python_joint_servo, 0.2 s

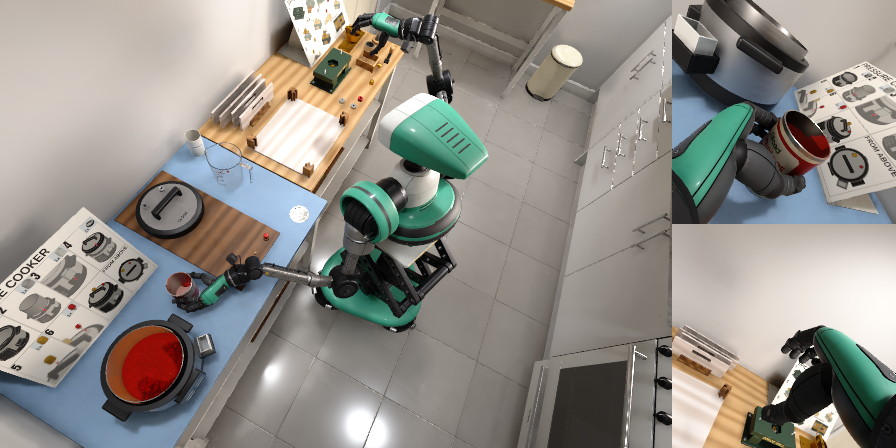R joints 105 43 -30 112 65 -95 33, 519 -147 1226, 47 18 -86, 81 31 50, 77, tips 15 1 124, 21 92 126, 4 93 125, -13 93 121, -27 93 108. L joints -4 16 61 115 -11 -47 114, 303 753 865, 78 57 -27, 59 -81 -1, 69, tips 16 -8 125, 21 -95 127, 4 -91 125, -12 -90 121, -28 -105 101. Torso joints 140. Base. Camera -160 721 1986, 26 -39 -88, -66 -74 13
right.servo_j([1.835, 0.742, -0.521, 1.957, 1.139, -1.655, 0.574])
right.gripper.move(0.077)
right.move_thumb(0.015, 0.001, 0.124)
right.move_index(0.021, 0.092, 0.126)
right.move_middle(0.004, 0.093, 0.125)
right.move_ring(-0.013, 0.093, 0.121)
right.move_little(-0.027, 0.093, 0.108)
left.servo_j([-0.064, 0.271, 1.070, 2.006, -0.189, -0.813, 1.995])
left.gripper.move(0.069)
left.move_thumb(0.016, -0.008, 0.125)
left.move_index(0.021, -0.095, 0.127)
left.move_middle(0.004, -0.091, 0.125)
left.move_ring(-0.012, -0.090, 0.121)
left.move_little(-0.028, -0.105, 0.101)
torso.move(0.140)
base.move(0.000, 0.000, 0.000)

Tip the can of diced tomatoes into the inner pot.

right.servo_j([1.837, 0.740, -0.524, 1.956, 1.137, -1.656, 0.575])
right.gripper.move(0.076)
right.move_index(0.021, 0.092, 0.125)
right.move_ring(-0.013, 0.092, 0.122)
right.move_little(-0.028, 0.094, 0.108)
left.servo_j([-0.064, 0.271, 1.069, 1.999, -0.186, -0.814, 1.995])
left.gripper.move(0.055)
left.move_thumb(0.015, -0.032, 0.122)
left.move_index(0.020, -0.090, 0.128)
left.move_middle(0.004, -0.081, 0.124)
left.move_ring(-0.011, -0.087, 0.121)
left.move_little(-0.028, -0.106, 0.101)
